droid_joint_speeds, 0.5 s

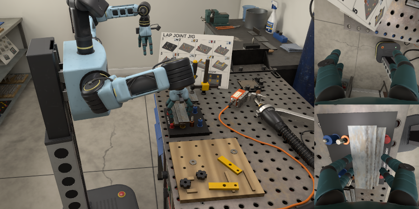R joints 112 23 -118 107 -80 66 88, 433 -55 60, 7 -2 -100, -98 17 -7, 59, tips 19 -36 130, 19 40 131, -19 39 131, -19 -36 131. L joints 4 105 9 109 -71 96 -69, 388 418 207, 0 0 -100, 0 -100 0, 112, tips 19 66 131, 19 -66 131, -19 -66 131, -19 66 131. Torso joints 670. Base. Camera 47 -1071 777, 22 82 -53, 96 -27 -1

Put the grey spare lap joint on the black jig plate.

[-0.05, -0.03, -0.03, -0.02, -0.04, -0.04, 0.01, 0.61, 0.000, 0.000, 0.000, 0.000, 0.000, 0.000, 0.000, 0.000, 0.000, 0.000, 0.000, 0.000, 0.00, 0.00, 0.00, 0.00, 0.00, 0.00, 0.00, 0.00, 0.000, 0.000, 0.000, 0.000, 0.000, 0.000, 0.000, 0.000, 0.000, 0.000, 0.000, 0.000, 0.000, 0.000, 0.000, 0.000]
